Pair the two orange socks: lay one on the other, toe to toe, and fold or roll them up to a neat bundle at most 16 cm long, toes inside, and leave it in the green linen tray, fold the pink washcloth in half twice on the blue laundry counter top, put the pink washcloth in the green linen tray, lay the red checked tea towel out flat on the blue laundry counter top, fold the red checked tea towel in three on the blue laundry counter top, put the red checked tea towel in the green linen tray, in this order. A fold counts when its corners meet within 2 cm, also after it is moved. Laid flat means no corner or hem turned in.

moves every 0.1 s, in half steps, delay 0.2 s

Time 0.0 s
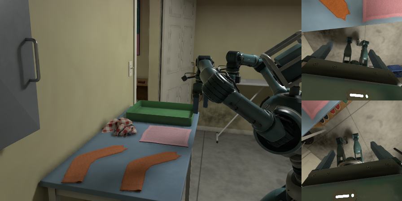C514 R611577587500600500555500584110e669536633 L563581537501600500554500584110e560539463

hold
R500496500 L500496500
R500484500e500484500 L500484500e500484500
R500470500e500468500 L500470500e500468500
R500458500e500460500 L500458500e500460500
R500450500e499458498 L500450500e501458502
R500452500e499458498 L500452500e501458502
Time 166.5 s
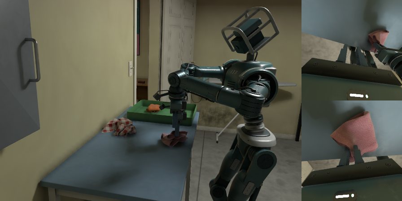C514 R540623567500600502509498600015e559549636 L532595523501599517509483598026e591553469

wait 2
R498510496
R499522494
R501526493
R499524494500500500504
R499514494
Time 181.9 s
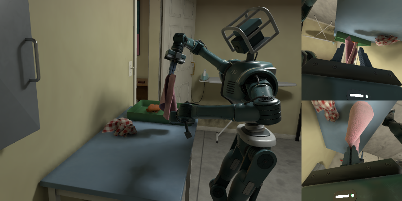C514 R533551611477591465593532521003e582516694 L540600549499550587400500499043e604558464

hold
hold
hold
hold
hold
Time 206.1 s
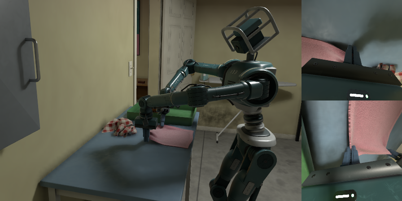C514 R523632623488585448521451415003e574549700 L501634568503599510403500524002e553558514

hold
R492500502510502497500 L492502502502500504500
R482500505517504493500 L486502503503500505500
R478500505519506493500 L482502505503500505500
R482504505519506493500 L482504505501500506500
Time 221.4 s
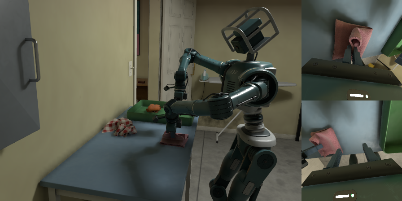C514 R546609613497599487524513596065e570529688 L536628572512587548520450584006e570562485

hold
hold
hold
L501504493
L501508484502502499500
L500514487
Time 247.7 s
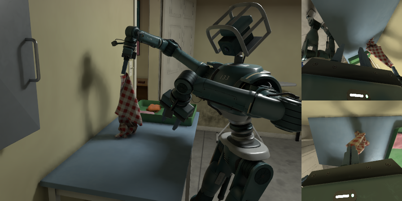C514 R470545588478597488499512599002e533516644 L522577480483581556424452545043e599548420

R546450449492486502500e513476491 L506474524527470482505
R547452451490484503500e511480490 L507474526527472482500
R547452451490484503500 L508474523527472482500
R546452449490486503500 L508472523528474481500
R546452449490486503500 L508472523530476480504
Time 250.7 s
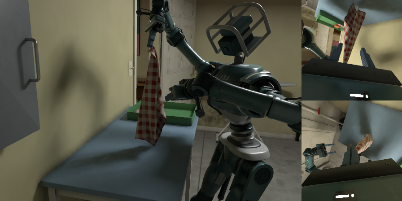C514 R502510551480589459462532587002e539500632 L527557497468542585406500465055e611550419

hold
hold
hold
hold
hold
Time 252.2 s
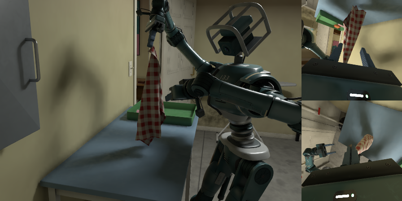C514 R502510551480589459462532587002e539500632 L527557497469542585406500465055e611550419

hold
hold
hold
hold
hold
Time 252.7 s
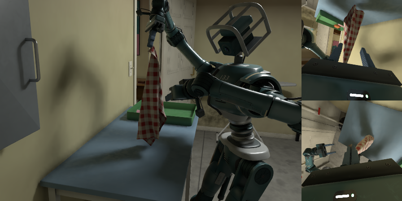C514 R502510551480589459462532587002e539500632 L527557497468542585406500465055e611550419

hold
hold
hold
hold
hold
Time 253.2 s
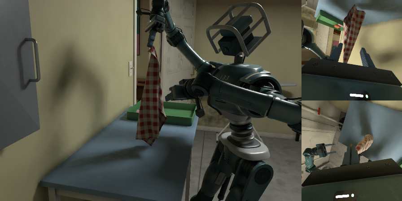C514 R502510551480589459462532587002e539500632 L527557497468542585406500465055e611550419

hold
hold
hold
hold
hold
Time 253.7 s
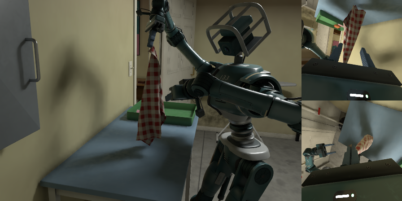C514 R502510551480589459462532587002e539500632 L527557497468542585406500465055e611550419

hold
hold
R501500502503498501500
R500500504509492509500
R498502505518486518500
R497504508531480525500
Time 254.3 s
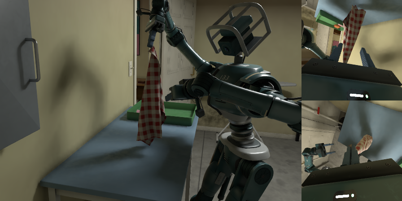C514 R502510552479589460460530587002e539500632 L527557497469542585406500465055e611550419

R498504510540474529500
R499504512543472531500
R498504514547470530500e519476476
R497504515550470526500
R498504513551472525500
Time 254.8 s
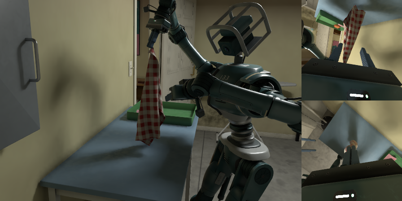C514 R502511554462591484439488578002e541496627 L527557497469542585406500465055e611550419

R498504513551474523500
R498504513549476520500
R498504510539480514500
R498502505529486508500e461528482
R498502505516494505500e445542486
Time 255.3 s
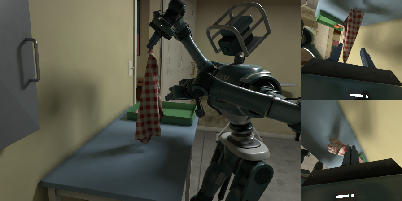C514 R501512558444582513430444544002e545492621 L527557497469542585406500465055e611550419

hold
hold
hold
hold
R499500498
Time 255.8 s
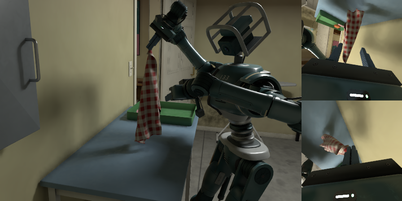C514 R501512559441578519430438535002e538496618 L527557497468542585406500465055e611550419

hold
hold
hold
hold
hold
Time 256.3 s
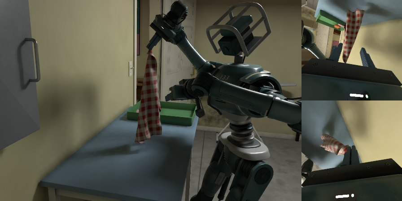C514 R501512559441578519430438535002e539496618 L527557497468542585406500465055e611550419

hold
hold
hold
hold
hold
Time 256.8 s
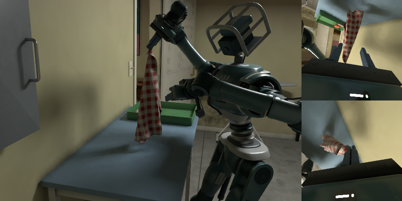C514 R501512559441578519430438535002e539496618 L527557497468542585406500465055e611550419

hold
hold
hold
hold
hold
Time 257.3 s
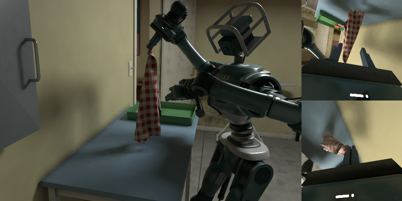C514 R501512559441578519430438535002e539496618 L527557497468542585406500465055e611550419

hold
hold
hold
hold
hold
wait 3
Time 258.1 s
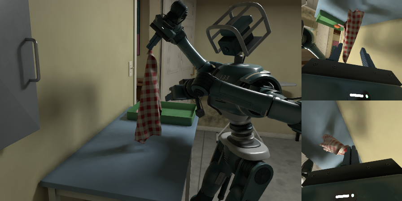C514 R501512559441578519430438535002e539496618 L527557497468542585406500465055e611550419

hold
hold
hold
hold
hold
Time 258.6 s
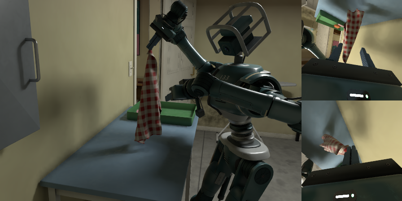C514 R501512559441578519430438535002e539496618 L527557497468542585406500465055e611550419

hold
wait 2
R499500498488508504500e508494507
R500500496476520510500e519486515
R500500496466530513500e533476519
R500500496458536515500e542472523
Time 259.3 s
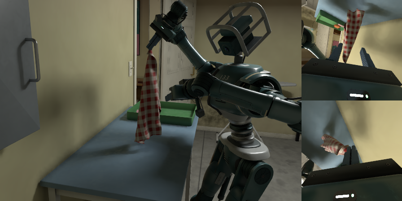C514 R501512558440578517431439539002e539496619 L527557497469542585406500465055e611550419

R500498496452538516500
R499500494448538516500e517494523
R499502494461530511500
R501500497482514505500
hold
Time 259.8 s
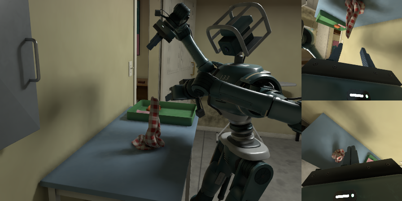C514 R501512557433574507460456580000e547491624 L527557497469542585406500465055e611550419

hold
R500500500500500500500
hold
R500500500
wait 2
R501526502496504493506
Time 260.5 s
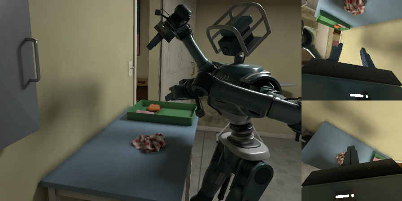C514 R501512556432573506466462586000e547491625 L527557497468542585406500465055e611550419

R502554504494508488509
R498576505491510482500
R499592507488512477507
R502602508486514473500e469532518
R504606507486516473506e471534518
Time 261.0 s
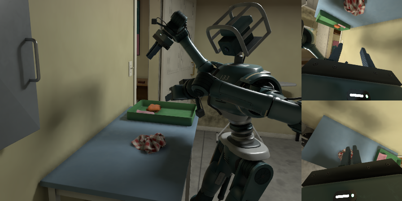C514 R501525557440580505468470590013e544494627 L527557497468542585406500465055e611550419

R504606507489516474500e469538514
R501606506489518474507e466542513
R501606506489518474500e467544510
R502604508491516473506e469544509
R502604508492518472500
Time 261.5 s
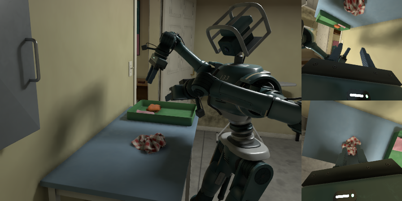C514 R501555559463593503478488597029e535504631 L527557497468542585406500465055e611550419

R501604506493518474506
R501606506493518474500
R502604508493518474506e473552500
R501600506496518475500
R503594505496516475503
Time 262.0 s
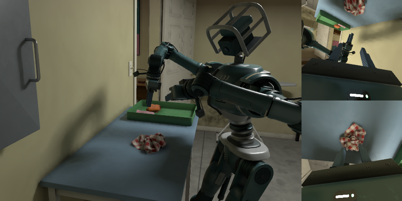C514 R501584561488599500494499600045e526519633 L527557497468542585406500465055e611550419

R502578504496514479500
R500558504497510486500
R502530504501506493500
hold
hold
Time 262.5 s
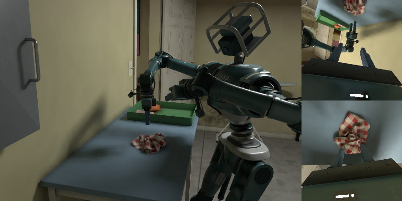C514 R502606563507600498507501600050e520532633 L527557497468542585406500465055e611550419

hold
hold
hold
R499498498
hold
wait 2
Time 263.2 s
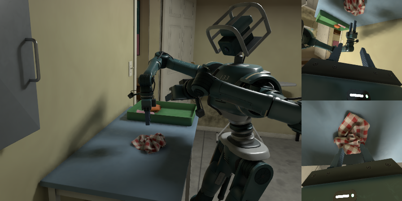C514 R502606562507600499507501600050e520532633 L527557497468542585406500465055e611550419

R520510494501502506497
R542522489502506512493
R561532486505510518500e500480478
R574538482506514524496
R582542480505516527500
R578540482504514525497
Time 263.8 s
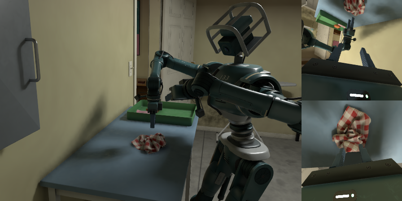C514 R510610560498600501511500599043e520530630 L527557497469542585406500465055e611550419

R562532485503512519500
R545524490502510512500
R524512494499506507500
hold
hold
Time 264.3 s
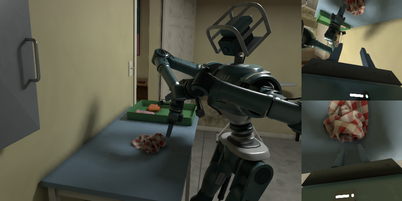C514 R528620556477597506523500597036e518528613 L527557497469542585406500465055e611550419

R500500500
R499500498501500502500
R497502495504502507500
R492504489507506514497
R490508480510510524500
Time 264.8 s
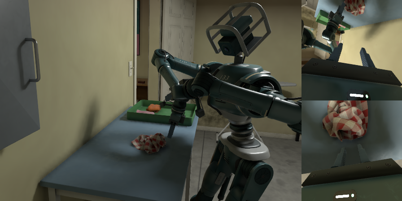C514 R529620555476597505524501597036e518528611 L527557497469542585406500465055e611550419

R488508477512512532496
R485508476511510535500
R486508478510510533500
R490508480508508528500
R493506486506506520500
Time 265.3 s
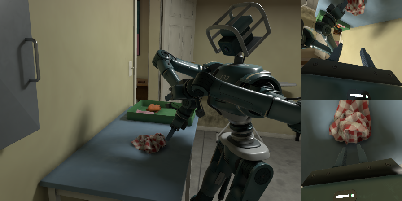C514 R526622550455587517532498595031e519529592 L527557497468542585406500465055e611550419

hold
R499500498499500503500
hold
hold
R488506504502500499497
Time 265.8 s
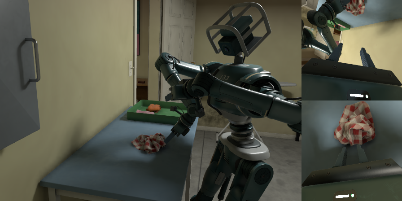C514 R525623547443579523537500593031e522531580 L527557497469542585406500465055e611550419

R478514509
R476520510
R480524508
R481526507
R483522507
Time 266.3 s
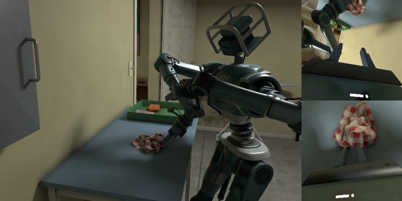C514 R521626548443579523537499593028e521532582 L527557497468542585406500465055e611550419

R488514504
hold
hold
R502498499500500500490
R500500500500500500490
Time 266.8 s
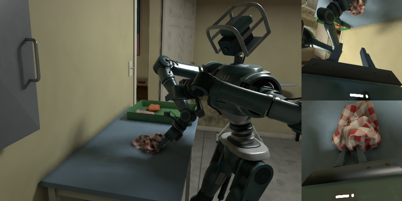C514 R517630550443579523537499593028e520535583 L527557497468542585406500465055e611550419

R500500500500500500490
R500500500500500500491
R500500500500500500491
R500500500500500500495
hold
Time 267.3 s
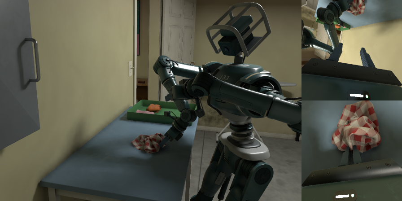C514 R517630550443579523537499593007e520535583 L527557497468542585406500465055e611550419

hold
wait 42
R500496500499500498500
R496474502495500491500
R492450502492500484500
R488424502491500478500
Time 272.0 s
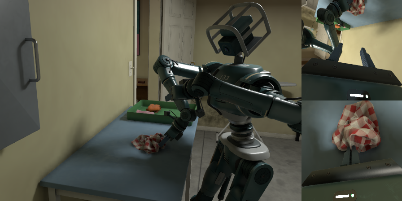C514 R518629550444580523537499593003e520535583 L527557497468542585406500465055e611550419

R486410503490500472500e505438592
R488420502489500474500
R491442500493500481500
R496470500497500490500
hold
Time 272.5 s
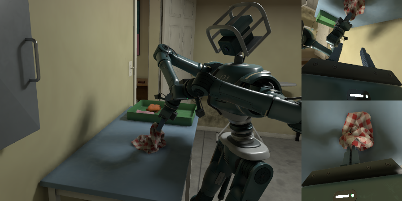C514 R514609550463592515537500593003e520521604 L527557497468542585406500465055e611550419

hold
hold
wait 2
R498502501
hold
hold
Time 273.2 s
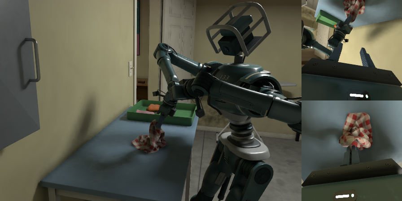C514 R514607550465593514537500593003e521520608 L527557497468542585406500465055e611550419

hold
R500476500496502500500
R497450499493504499500
R494426501490508498500
R491408500486510498500
R493398499483510498500
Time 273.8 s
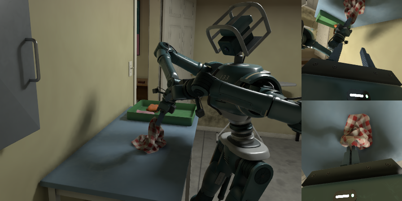C514 R514601550466593512538502592003e522518611 L527557497469542585406500465055e611550419

R494396501485510497500e530466545
R491398500485510497500e530468541
R490398498482512496500e527476538
R490400498479512495500e523482535
R488402499479514495500e521486532
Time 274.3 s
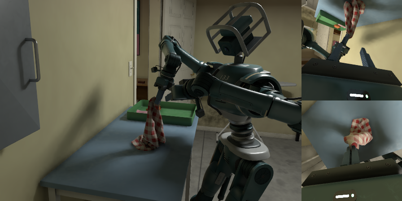C514 R512574551469595501547514587003e529509624 L527557497469542585406500465055e611550419

R487406500477516494500e518490527
R487410500475518491500e517492525
R484410499472520490500
R484412499471520488500
R484414499470520486500
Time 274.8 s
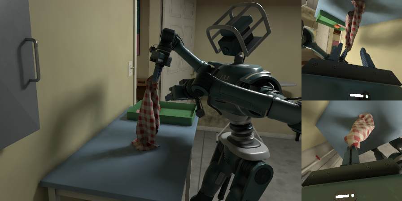C514 R509547551475595484560528575003e535505633 L527557497468542585406500465055e611550419

R484416499470520486500
R484416499469520484500
R484418499469520484500e509492504
R485432501475518486500e509490500
R489448501483514489500
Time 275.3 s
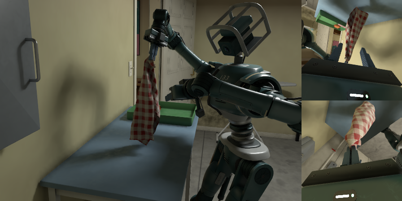C514 R504523551482591461577537552003e537505636 L527557497468542585406500465055e611550419

R496472500490506494500
R499492498
hold
hold
hold
